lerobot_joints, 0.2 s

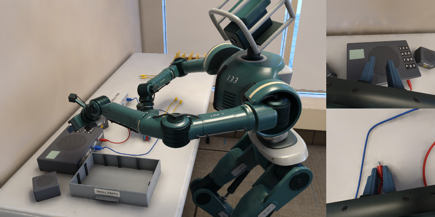R joints 51 60 -64 115 -95 64 -33, 410 -170 755, 9 49 -87, 98 -18 0, 11. L joints 87 7 -86 54 -99 41 7, 695 -70 902, 56 -53 -63, -68 -73 1, 26. Torso joints 268. Base. Camera 512 1042 1525, -13 -88 -46, -99 17 -4
{"right_j1.pos": 50.7, "right_j2.pos": 60.4, "right_j3.pos": -63.6, "right_j4.pos": 115.2, "right_j5.pos": -94.8, "right_j6.pos": 64.4, "right_j7.pos": -32.7, "right_grip.pos": 10, "left_j1.pos": 87.2, "left_j2.pos": 6.8, "left_j3.pos": -86.3, "left_j4.pos": 54.0, "left_j5.pos": -98.9, "left_j6.pos": 40.7, "left_j7.pos": 6.5, "left_grip.pos": 24, "t1.pos": 268.4, "forward.pos": 0.0, "left.pos": 0.0, "turn_left.pos": 0.0}

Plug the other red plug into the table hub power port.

{"right_j1.pos": 50.6, "right_j2.pos": 60.2, "right_j3.pos": -63.7, "right_j4.pos": 114.9, "right_j5.pos": -94.9, "right_j6.pos": 64.4, "right_j7.pos": -32.8, "right_grip.pos": 1, "left_j1.pos": 87.2, "left_j2.pos": 6.7, "left_j3.pos": -86.3, "left_j4.pos": 53.8, "left_j5.pos": -98.8, "left_j6.pos": 40.7, "left_j7.pos": 6.4, "left_grip.pos": 24, "t1.pos": 268.1, "forward.pos": 0.0, "left.pos": 0.0, "turn_left.pos": 0.0}
